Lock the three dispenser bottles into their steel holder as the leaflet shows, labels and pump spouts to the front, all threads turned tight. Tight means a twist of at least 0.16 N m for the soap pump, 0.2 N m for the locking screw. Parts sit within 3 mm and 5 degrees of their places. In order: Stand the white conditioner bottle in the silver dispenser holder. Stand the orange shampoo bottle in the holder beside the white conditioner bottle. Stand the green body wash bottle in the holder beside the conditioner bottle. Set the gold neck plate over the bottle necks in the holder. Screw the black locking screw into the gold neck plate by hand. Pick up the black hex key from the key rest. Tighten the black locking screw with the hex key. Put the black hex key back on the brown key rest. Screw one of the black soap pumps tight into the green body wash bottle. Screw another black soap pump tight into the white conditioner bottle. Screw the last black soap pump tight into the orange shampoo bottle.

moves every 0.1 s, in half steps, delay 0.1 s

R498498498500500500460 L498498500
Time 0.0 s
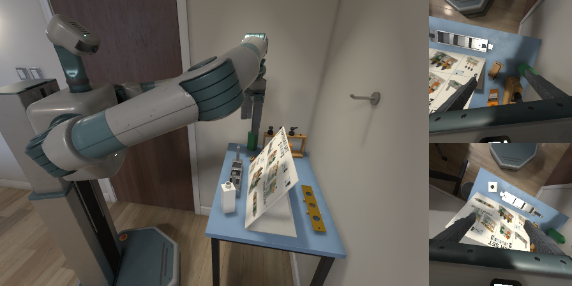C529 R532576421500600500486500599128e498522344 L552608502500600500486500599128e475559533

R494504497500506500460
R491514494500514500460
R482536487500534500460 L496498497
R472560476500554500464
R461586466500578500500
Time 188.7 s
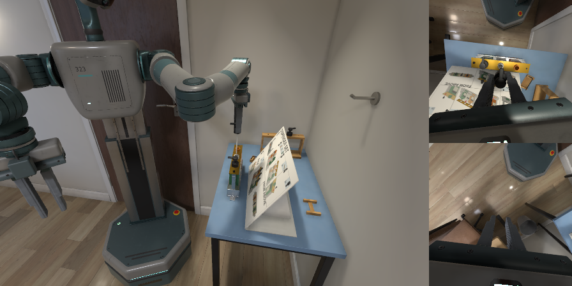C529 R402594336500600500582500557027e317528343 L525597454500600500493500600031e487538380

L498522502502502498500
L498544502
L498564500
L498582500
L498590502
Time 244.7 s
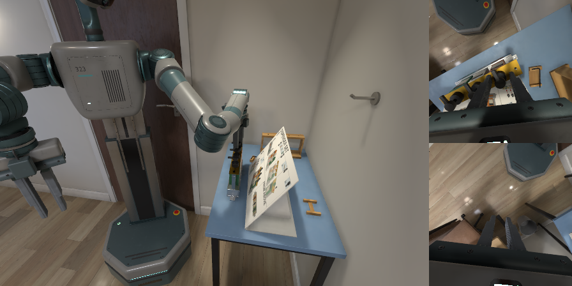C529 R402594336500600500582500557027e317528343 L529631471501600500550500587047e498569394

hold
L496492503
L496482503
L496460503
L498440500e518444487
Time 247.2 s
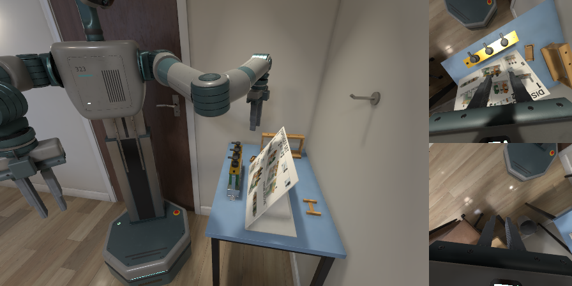C529 R402594336500600500582500557027e317528343 L545593453500600500551500586047e497536385

done
